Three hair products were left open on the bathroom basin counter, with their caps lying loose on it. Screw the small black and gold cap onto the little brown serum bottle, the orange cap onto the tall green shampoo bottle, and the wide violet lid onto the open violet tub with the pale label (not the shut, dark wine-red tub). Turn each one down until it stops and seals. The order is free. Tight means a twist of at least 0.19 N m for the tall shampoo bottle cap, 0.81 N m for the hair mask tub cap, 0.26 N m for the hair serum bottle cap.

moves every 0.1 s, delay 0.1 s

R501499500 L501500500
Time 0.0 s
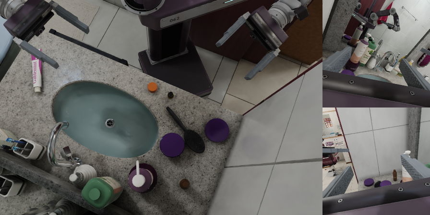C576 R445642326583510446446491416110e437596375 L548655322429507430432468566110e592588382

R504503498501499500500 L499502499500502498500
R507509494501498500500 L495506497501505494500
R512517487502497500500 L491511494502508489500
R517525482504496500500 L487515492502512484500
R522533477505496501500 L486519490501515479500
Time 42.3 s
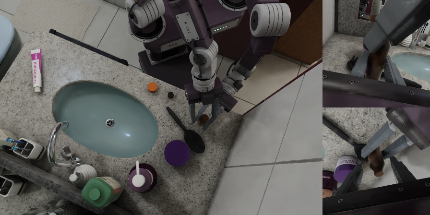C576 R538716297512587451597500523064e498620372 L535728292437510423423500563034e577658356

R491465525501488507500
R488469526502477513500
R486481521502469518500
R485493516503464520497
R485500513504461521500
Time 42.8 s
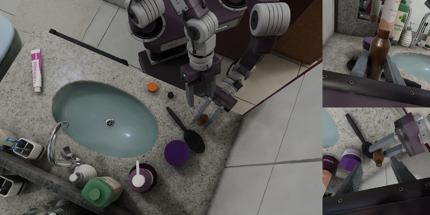C576 R532700309511589456585515551064e488617386 L535727292437510423423500563034e577658356

R486503511503460520500
R487505510503458519500
R486506510504457518500
R486507510505457517500
R486508510506456515497
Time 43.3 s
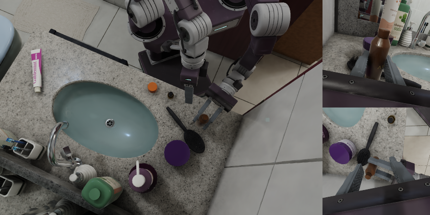C576 R525702315507595469517530594061e487617387 L535727292437510423423500563034e577658356

R487509509506455514500
R487510509506455512500
R487511510506454511500
R487512510506454509497
R487514510507455508500
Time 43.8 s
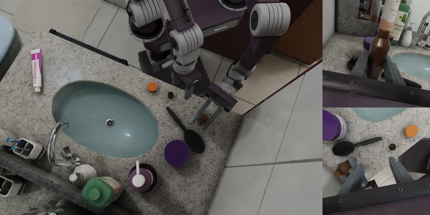C576 R518708319503599484435514575058e489617383 L535728292437510423423500563034e577658356

R488516509507457506500
R490519508506462504500
R491522507505468503500
R493524506504477502500
R496524504502487500500
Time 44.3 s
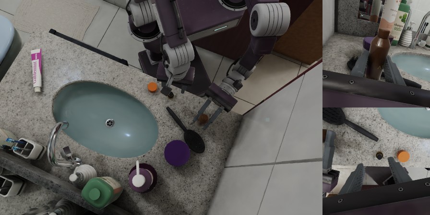C576 R512718323500600498401500512055e491618377 L535728292437510423423500563034e577658356

R498520502501494500500
R500514502
R500506502
R500501502
hold
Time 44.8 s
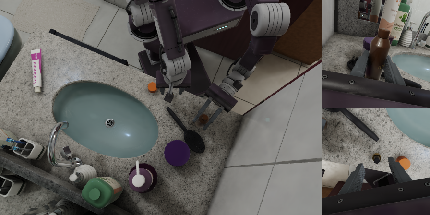C576 R510727324500600501400500499055e493620371 L535728292437510423423500563034e577658356

hold
R500506501
R500515502
R500522503
R501526503
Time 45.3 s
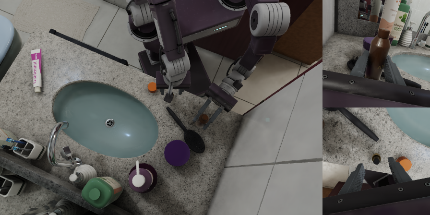C576 R510731325500600500400500499055e494620369 L535728292437510423423500563034e577658356

R500525503
R500522502
R500516501
R500511501499500500460
R500505501499500500460
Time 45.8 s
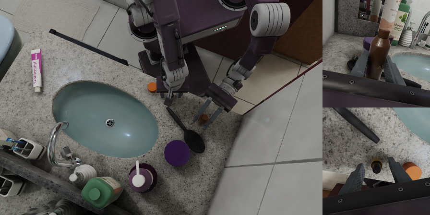C576 R510744325500600501400500499055e497624360 L535728292437510423423500563034e577658356

R500500501500500500460
R500499501500500500477
hold
hold
R500498501
R500490501
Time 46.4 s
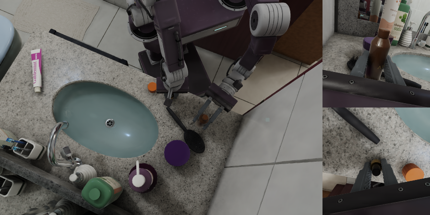C576 R510745325500600500400500499024e497624359 L535728292437510423423500563034e577658356

R501480501
R503469498500499500500
R506461494501499500500
R513455486502498500500
R521453478503496501500
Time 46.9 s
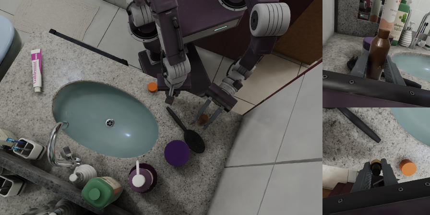C576 R512733324500600500400500498024e495621367 L535727292437510423423500563034e577658356

R527454472503494501500
R530457469503494500500
R531460469501494499500
R530463471499494499500
R529469474498495499500
